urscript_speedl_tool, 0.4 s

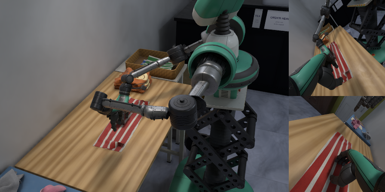R -134 963 1248, 0 100 0, -34 0 -94, 45, tips 15 16 124, 21 77 125, 4 77 125, -12 78 122, -28 80 109. L -142 809 1008, 0 100 1, -33 0 -95, 20, tips 15 -23 124, 15 -71 125, 7 -44 74, -10 -40 66, -22 -39 59. Base. Camera 978, -1 55 84, 100 3 0

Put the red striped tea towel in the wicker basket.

speedl(in_tool([0.001, 0.000, 0.004, 0.00, 0.00, 0.00]), a=5) # right
rq_move(182) # right
set_thumb([0.002, 0.043, -0.008]) # right
set_index([-0.003, -0.022, -0.004]) # right
set_middle([0.000, -0.012, -0.003]) # right
set_ring([0.000, -0.014, 0.000]) # right
set_little([0.000, -0.015, 0.000]) # right
speedl(in_tool([0.000, 0.000, 0.000, 0.00, 0.00, 0.00]), a=5) # left
rq_move(202) # left
set_thumb([0.000, 0.000, 0.000]) # left
set_index([0.000, 0.000, 0.000]) # left
set_middle([0.000, 0.000, 0.000]) # left
set_ring([0.000, 0.000, 0.000]) # left
set_little([0.000, 0.000, 0.000]) # left
set_base([0.000, 0.000, 0.000])
